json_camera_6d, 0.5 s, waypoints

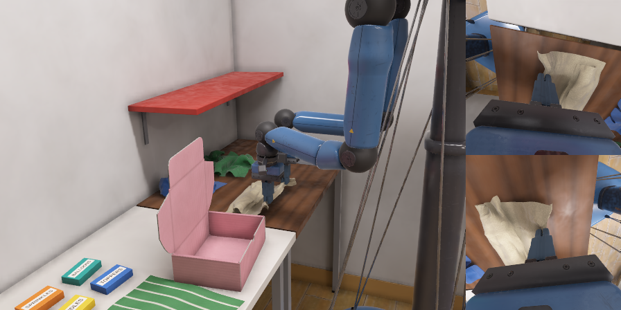R 189 91 1587, 4 95 31, 91 10 -41, 2. L 116 143 1439, 4 95 31, -90 -9 42, 2. Base. Camera 642, -5 -95 -31
{"right": {"position": [0.189, 0.091, 1.587], "rotation": [0.419, -0.295, 0.859, 0.907, 0.096, -0.410], "gripper": 0.002}, "left": {"position": [0.116, 0.143, 1.439], "rotation": [-0.426, 0.297, -0.854, -0.904, -0.095, 0.418], "gripper": 0.002}, "base": [0.000, 0.000, 0.000]}

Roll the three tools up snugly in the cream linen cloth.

{"right": {"position": [0.163, 0.054, 1.589], "rotation": [0.419, -0.295, 0.859, 0.907, 0.104, -0.407], "gripper": 0.005}, "left": {"position": [0.092, 0.108, 1.442], "rotation": [-0.426, 0.298, -0.854, -0.904, -0.104, 0.414], "gripper": 0.000}, "base": [0.000, 0.000, 0.000]}
